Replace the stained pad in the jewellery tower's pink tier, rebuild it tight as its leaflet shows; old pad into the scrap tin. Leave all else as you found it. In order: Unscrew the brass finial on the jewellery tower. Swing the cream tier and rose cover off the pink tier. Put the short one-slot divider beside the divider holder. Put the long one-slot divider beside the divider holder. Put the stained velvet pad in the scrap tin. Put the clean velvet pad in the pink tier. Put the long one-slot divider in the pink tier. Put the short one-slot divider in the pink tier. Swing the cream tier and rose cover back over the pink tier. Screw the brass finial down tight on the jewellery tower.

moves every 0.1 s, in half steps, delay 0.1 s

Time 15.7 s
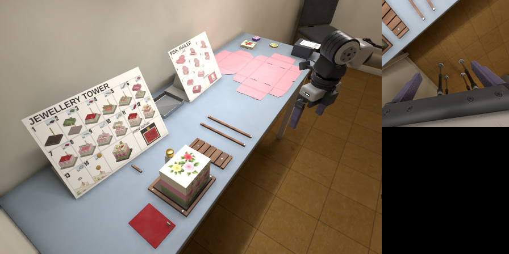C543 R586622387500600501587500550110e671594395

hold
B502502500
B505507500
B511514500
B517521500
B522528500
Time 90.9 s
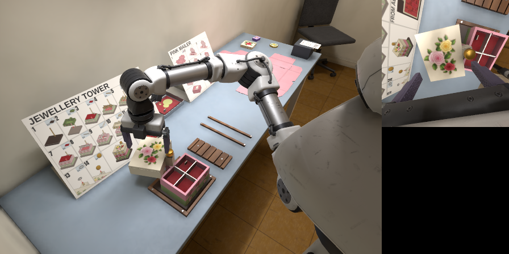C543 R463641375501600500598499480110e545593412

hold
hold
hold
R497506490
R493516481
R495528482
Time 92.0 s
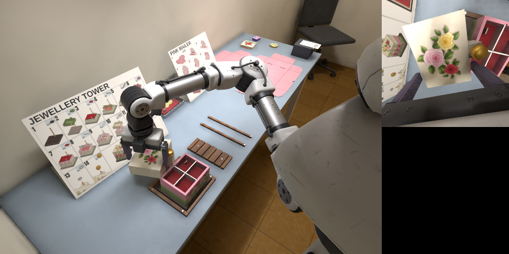C543 R462652371500600500598500479110e543598413

hold
R500506500
hold
R500500500500500500489
hold
hold
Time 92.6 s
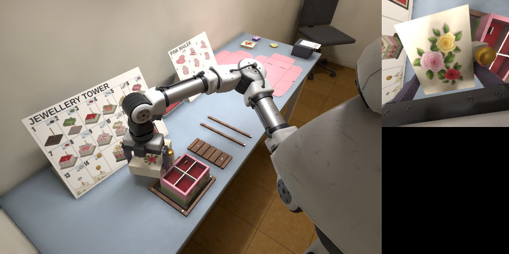C543 R462656371500600500598500479110e542600414

hold
hold
hold
R500500500500500500493
R500500500500500500504
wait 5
R500498500500500502500
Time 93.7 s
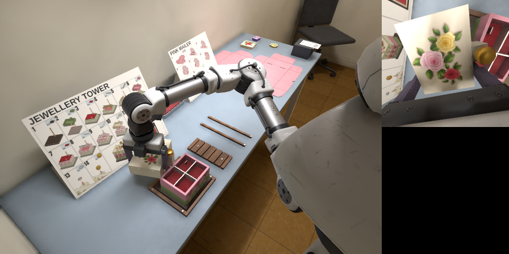C543 R462656371500600500598500479104e542600414

R500496500500500504500
R500498498500496504500
R502498494500488502500e500496498
R505500486500476500500
R507498481500466500500
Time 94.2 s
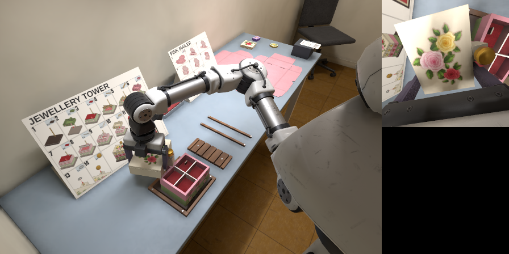C543 R462656371498600500598502482104e543600414

R512498473500454500500
R518498469500444500500
R524500470500436500500e502512504
R528498472500434500500
R532498476500436500500
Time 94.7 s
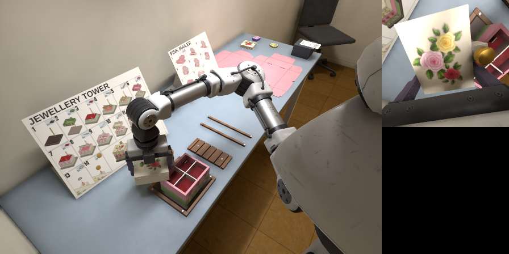C543 R466656364498600499597502525104e543603414

R534498478498436500500
R535498483498434500500e513518509
R539500487500434500500
R541500493500434500500
R540500497500434500500
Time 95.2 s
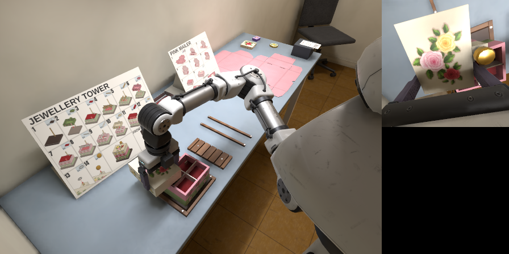C543 R475655358499600498567502574104e545608417

R540498503500434500500
R540500507500434500500e527524510
R539500511498434500500e540502507
R539500515500434500500e546490505
R537500521500434500500e546498505
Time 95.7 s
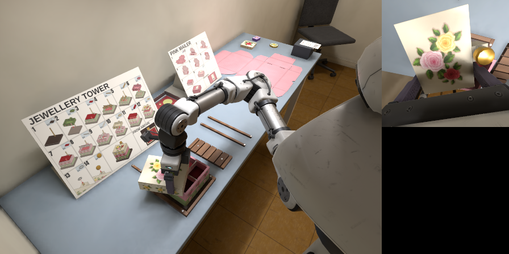C543 R486656359500600498513502599104e552613419

R532498525498436500500e548490502
R530498528500436500500e548498504
R526500530500436500500e548492502
R522500534500436500500e544492499
R520500534500440500500e538500499
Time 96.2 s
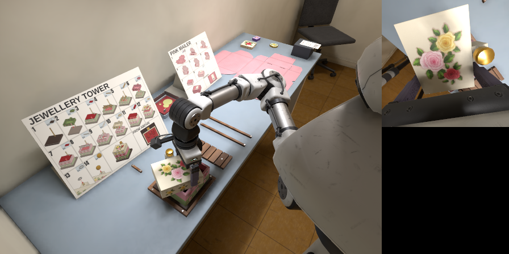C543 R494656365501600498456502590104e565612420

R514500531500448500500e532498498
R508500525500458500500e526486496
R505500518500472500500e518486495
R503500510500484500500
R502500506500492500500
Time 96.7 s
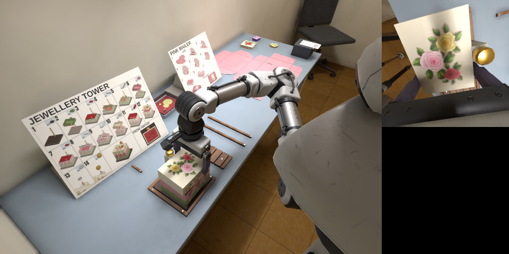C543 R497656372501600499423502563104e573611420

hold
hold
hold
R500500500500502500510
hold
hold
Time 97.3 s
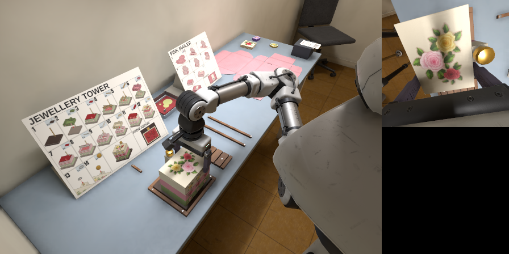C543 R497656373501600499421501561104e574611420

hold
hold
hold
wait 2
R500484500
R500466500
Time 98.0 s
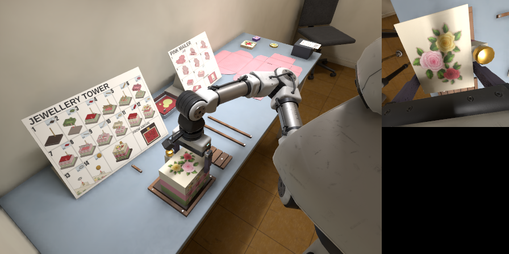C543 R498656373501600499421502561110e574611420

R500454500
R498454502
R481470515
R464488529502498502460e482490499
R449504540502498502460e478488498
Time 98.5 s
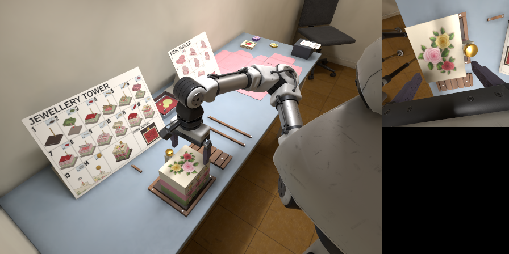C543 R495646374501600499421501561110e572607419

R445508540502492500460e476472494
R452508522500476500500e470482496
R462508499500460502460e466500499
R469508484500448502462e462516503
R474506478500446502500e462518503
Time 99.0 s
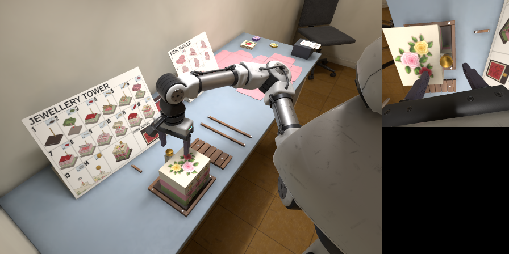C543 R483648380500600500410500543068e565604418

R481504481500456500500e470512502
R489502487500472500460
R494502494500486500460
R498500498500496502464
hold
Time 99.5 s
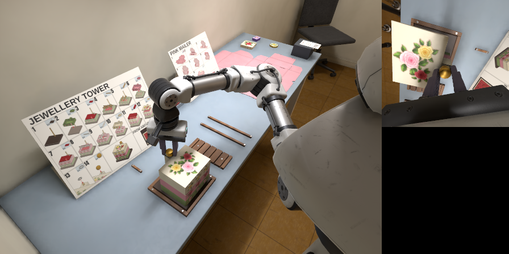C543 R480649376501600500401501516025e558607419

hold
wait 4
R500500500500514500500
R500500500500530500500
R500500500500554500500
R498500500502572500500e509470493
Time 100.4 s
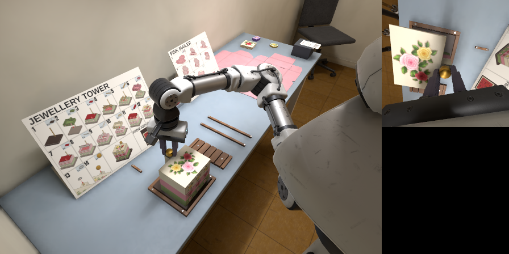C543 R480649376500600500403500526024e558606419

R498500500502588498500
R498500500500598498500e511456487
R498500500500604500500
R498500500502606500500e504482494
R498500500502606500500
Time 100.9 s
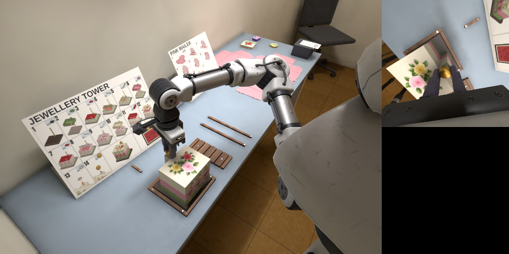C543 R480649376500600500449500586024e561597416

R498500502500606500500e496506502
R498500502502606500500
R496500502502604498500e496504502
R498500502502606498500e498500500
R498500504502606500500e498506502
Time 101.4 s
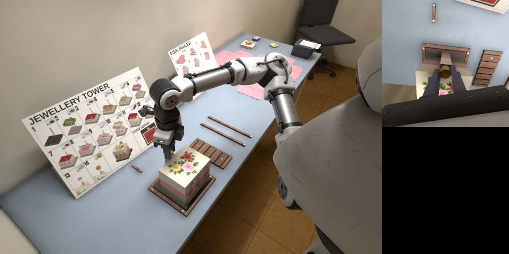C543 R480649376500600500539500592024e561597416

R498500504502606500500e500500500
R498500504502604498500
R498500504502606498500e498496498
R500500504502604498500e500498500
R500500504502596498500e498510504
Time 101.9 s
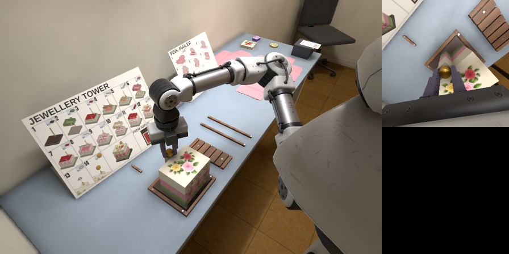C543 R480649376500600499597500523024e561596416

R500500504502584498500
R500500504502566498500
R500500504500554500500
R500500502500546500500
R500500500500540500500
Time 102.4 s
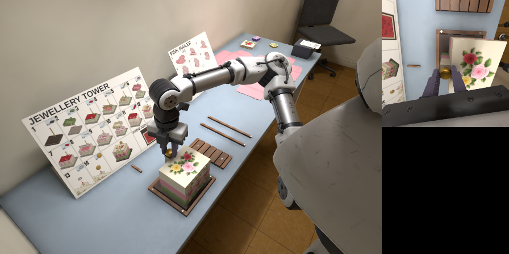C543 R480649376500600500591500458026e562595415

R498500500500534500500
R498500500500528500500
R498500502500518500500
hold
hold
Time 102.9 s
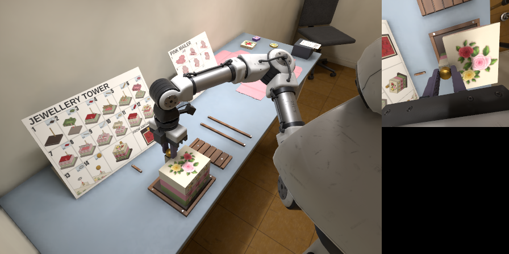C543 R480649376500600500577500436025e562592414

R498500500500508500500
R498500500500514500500
R498500502502516500500
R498500502500514500500
R498500502500510500500
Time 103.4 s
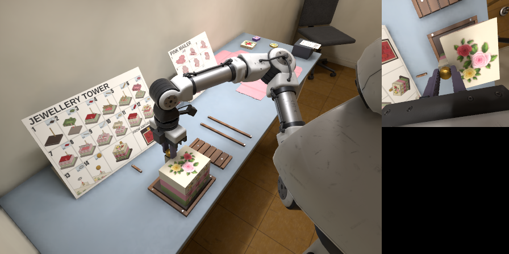C543 R480649376500600500571500429024e562591413

hold
hold
R500500500
hold
hold
hold
R500500500500500500516
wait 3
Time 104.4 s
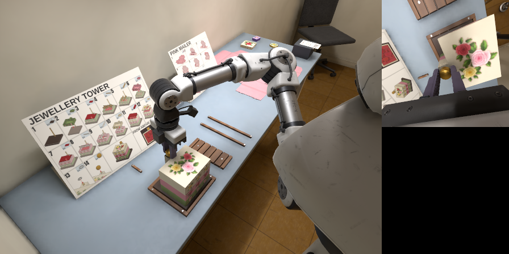C543 R480649376500600500568500426024e563591413

hold
hold
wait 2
R498500500500490500500
R498500502500478500500
R498500502500464500500
